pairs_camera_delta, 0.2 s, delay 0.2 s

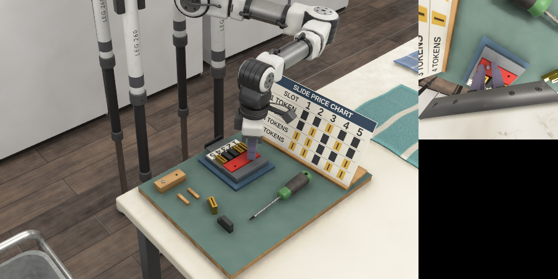R 106 31 1316, 1 77 63, -13 63 -77, 16. Camera 915, 0 -78 -63

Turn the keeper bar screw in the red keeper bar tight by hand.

position x=+0 y=+0 z=+0 rotation rx=+0.0 ry=-24.1 rz=-19.5 grip=-16
